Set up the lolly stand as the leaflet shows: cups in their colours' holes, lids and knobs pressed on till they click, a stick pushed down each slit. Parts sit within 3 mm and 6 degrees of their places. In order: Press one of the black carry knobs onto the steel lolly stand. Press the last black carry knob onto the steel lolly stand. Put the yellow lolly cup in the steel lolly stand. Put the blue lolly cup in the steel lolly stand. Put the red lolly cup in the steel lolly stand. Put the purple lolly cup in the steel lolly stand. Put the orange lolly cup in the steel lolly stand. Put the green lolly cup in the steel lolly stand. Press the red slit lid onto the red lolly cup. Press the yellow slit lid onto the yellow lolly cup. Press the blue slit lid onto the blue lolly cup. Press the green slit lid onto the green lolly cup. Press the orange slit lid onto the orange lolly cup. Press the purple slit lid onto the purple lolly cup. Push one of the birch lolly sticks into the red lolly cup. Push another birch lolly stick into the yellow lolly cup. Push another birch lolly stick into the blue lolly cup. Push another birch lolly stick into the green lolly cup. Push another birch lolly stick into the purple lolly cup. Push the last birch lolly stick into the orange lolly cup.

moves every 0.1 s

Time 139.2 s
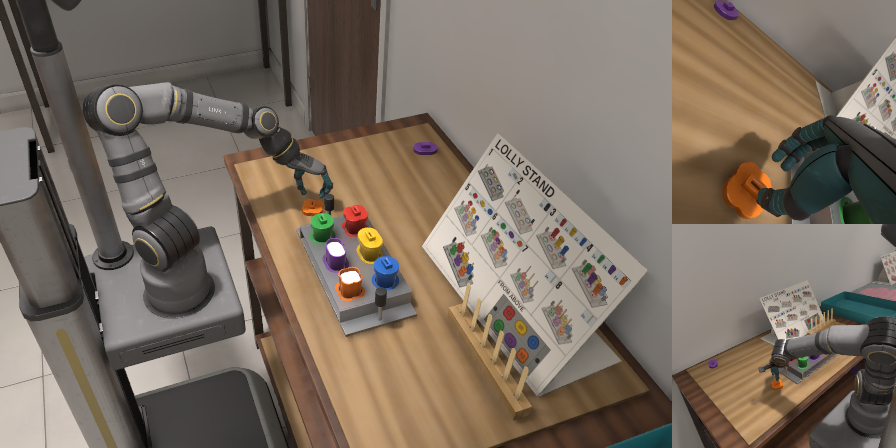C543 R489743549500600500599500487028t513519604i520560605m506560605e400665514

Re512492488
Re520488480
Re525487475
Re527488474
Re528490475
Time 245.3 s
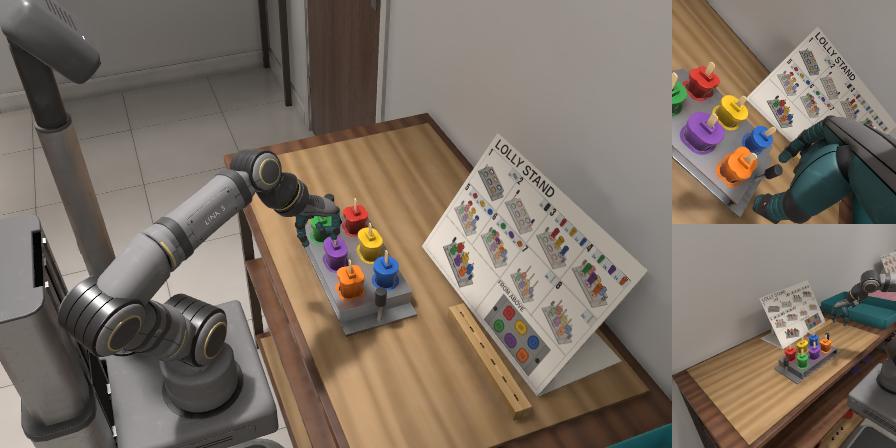C543 R494704468500600500595500533025t513513604i513566605m505536562e423671396

hold
hold
hold
hold
hold
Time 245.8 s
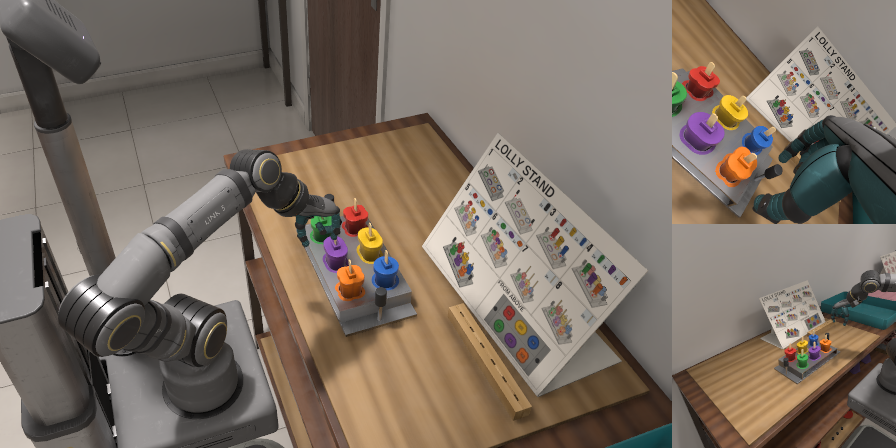C543 R494704468500600500595500533025t513513604i513566605m505536562e423671396

done
